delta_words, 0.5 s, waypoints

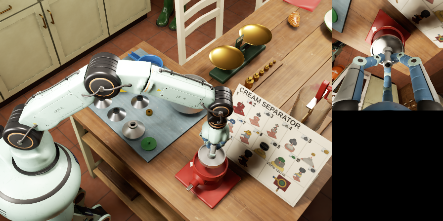R 161 1072 678, 1 100 -1, 76 -1 -65, 15, tips 0 -15 145, 13 8 145, -14 8 145. Base. Camera 1303, 0 78 62, 100 0 0

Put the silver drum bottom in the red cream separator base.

R down 43 away 1 tipaway 0 close 14t500517490i479486485m524487484 B500500499
